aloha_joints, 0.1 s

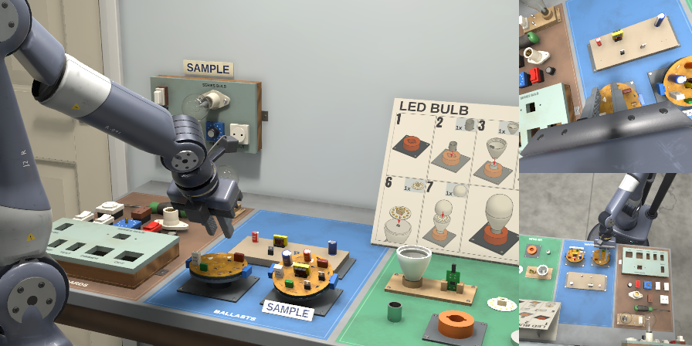R joints 16 4 118 35 33 122, 434 -35 94, 54 17 -82, 28 -96 -1, 22. Torso joints 362. Camera -450 -854 561, 74 61 -29, 63 -77 -1
[0.281, 0.068, 2.065, 0.617, 0.573, 2.132, 0.20, 0.362]

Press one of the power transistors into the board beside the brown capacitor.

[0.271, 0.202, 1.920, 0.580, 0.579, 2.172, 0.20, 0.362]
